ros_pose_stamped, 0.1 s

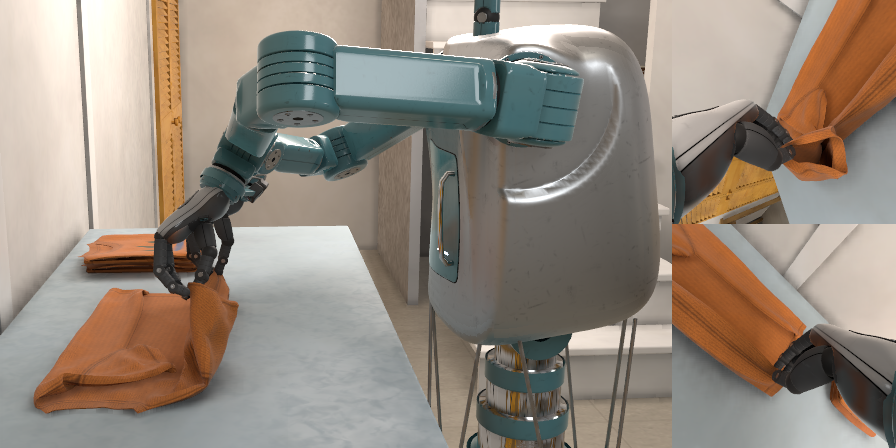R 500 -189 838, -14 0 -99, 99 -6 -14, 0, tips 16 42 122, 21 56 125, 4 55 124. L 514 129 898, -13 45 -89, -99 -6 12, 0, tips 16 -42 122, 21 -55 124, 4 -56 124. Base. Camera 411 1287 1247, -8 -97 -22, -100 8 1
right_pose: {position: {x: 0.5002, y: -0.1887, z: 0.8384}, orientation: {x: -0.728, y: -0.682, z: 0.049, w: 0.048}}
right_gripper: {position: 0.0000}
right_thumb: {thumb_x: 0.0158, thumb_y: 0.0420, thumb_z: 0.1225}
right_index: {index_x: 0.0208, index_y: 0.0557, index_z: 0.1246}
right_middle: {middle_x: 0.0040, middle_y: 0.0553, middle_z: 0.1239}
left_pose: {position: {x: 0.5142, y: 0.1288, z: 0.8983}, orientation: {x: -0.698, y: 0.675, z: 0.208, w: 0.118}}
left_gripper: {position: 0.0000}
left_thumb: {thumb_x: 0.0159, thumb_y: -0.0423, thumb_z: 0.1218}
left_index: {index_x: 0.0208, index_y: -0.0554, index_z: 0.1240}
left_middle: {middle_x: 0.0043, middle_y: -0.0557, middle_z: 0.1238}
base: {forward: 0.0000, left: 0.0000, turn_left: 0.000}

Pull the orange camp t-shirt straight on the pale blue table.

right_pose: {position: {x: 0.5094, y: -0.1895, z: 0.8368}, orientation: {x: -0.727, y: -0.682, z: 0.055, w: 0.054}}
right_thumb: {thumb_x: 0.0168, thumb_y: 0.0494, thumb_z: 0.1198}
right_index: {index_x: 0.0209, index_y: 0.0505, index_z: 0.1224}
right_middle: {middle_x: 0.0042, middle_y: 0.0543, middle_z: 0.1238}
left_pose: {position: {x: 0.5359, y: 0.1286, z: 0.8967}, orientation: {x: -0.649, y: 0.722, z: 0.205, w: 0.124}}
left_thumb: {thumb_x: 0.0163, thumb_y: -0.0475, thumb_z: 0.1199}
left_index: {index_x: 0.0203, index_y: -0.0514, index_z: 0.1226}
left_middle: {middle_x: 0.0043, middle_y: -0.0555, middle_z: 0.1235}
